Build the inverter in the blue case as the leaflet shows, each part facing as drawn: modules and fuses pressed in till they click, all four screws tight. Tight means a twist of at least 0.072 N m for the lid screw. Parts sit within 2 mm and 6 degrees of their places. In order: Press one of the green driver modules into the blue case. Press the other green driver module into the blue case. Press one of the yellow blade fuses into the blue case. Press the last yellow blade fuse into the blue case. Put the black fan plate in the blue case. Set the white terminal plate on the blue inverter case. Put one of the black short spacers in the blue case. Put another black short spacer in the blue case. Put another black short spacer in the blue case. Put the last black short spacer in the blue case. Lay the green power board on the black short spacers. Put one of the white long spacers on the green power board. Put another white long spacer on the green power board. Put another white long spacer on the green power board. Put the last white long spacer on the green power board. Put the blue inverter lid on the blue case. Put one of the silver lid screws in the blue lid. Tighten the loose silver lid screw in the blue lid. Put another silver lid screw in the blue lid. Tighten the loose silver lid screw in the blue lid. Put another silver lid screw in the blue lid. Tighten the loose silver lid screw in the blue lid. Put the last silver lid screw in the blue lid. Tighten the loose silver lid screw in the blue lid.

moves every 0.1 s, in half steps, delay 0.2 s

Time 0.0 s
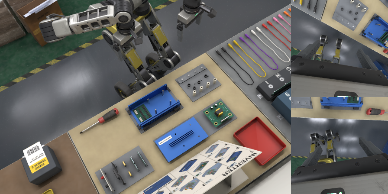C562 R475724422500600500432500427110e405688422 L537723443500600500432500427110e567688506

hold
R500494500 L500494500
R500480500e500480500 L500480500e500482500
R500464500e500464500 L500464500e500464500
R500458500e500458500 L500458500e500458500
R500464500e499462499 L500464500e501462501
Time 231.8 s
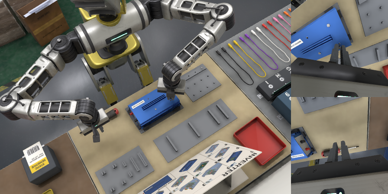C562 R441759346500600500415500447011e369712355 L516766387500600500600500495008e567696436

L500500500500398500500
L500500500501396499500e493484498
L500500500503396500500
L500498500500404500500
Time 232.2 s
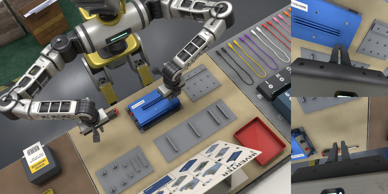C562 R441759346500600500415500447011e369712355 L516766386500600500574500567008e566693436

L500500500500440500500
L500500500
hold
L500500500500500500500
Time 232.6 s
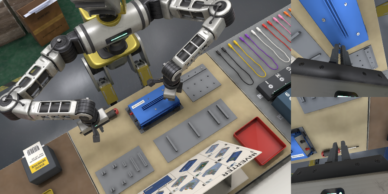C562 R441759346500600500415500447011e369712355 L516766387500600500518500598008e565691436

hold
L500502500
L499510501
L499520501
L500518500
L501512499
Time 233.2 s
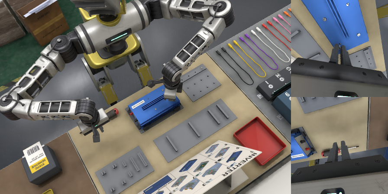C562 R441759346500600500415500447011e369712355 L516767387500600500517500599008e565691436

L500510500
L500510500
hold
hold
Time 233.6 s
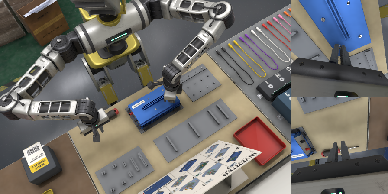C562 R441759346500600500415500447011e369712355 L516770387500600500517500599008e565693435

hold
L500502500
L501506501500506500500
L501504501500546500500e500500500
L501502501500588500500
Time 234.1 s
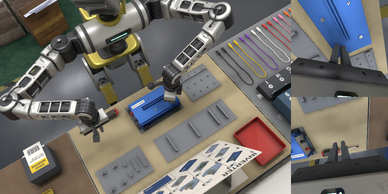C562 R441759346500600500415500447011e369712355 L516771386500600500517500599008e565693435

L501502501499606499500
L501502501499610499500
L501502501500610500500
L501502501500610500500e503508500
